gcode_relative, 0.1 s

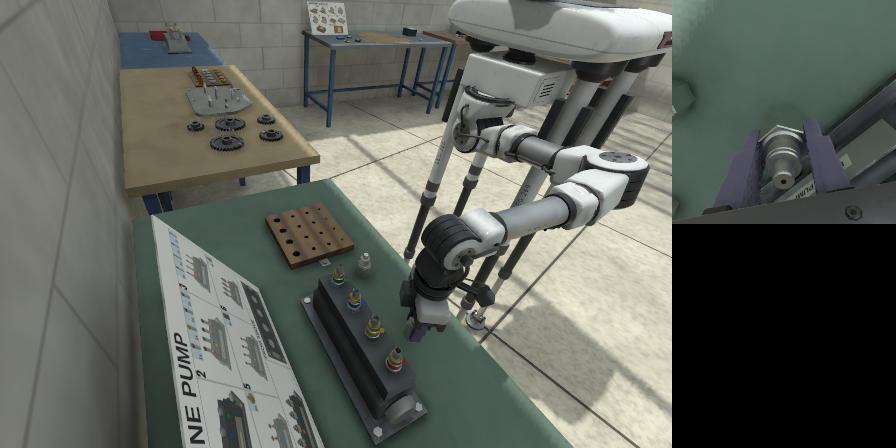R 707 272 67, 0 0 -100, 64 77 0, 32. Base. Camera 1063 439 596, -49 -60 -64, -81 58 8

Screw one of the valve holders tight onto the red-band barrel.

G91 G1 X3.9 Y1.8 Z10.4 A0.0 B0.0 C4.2 S20.3
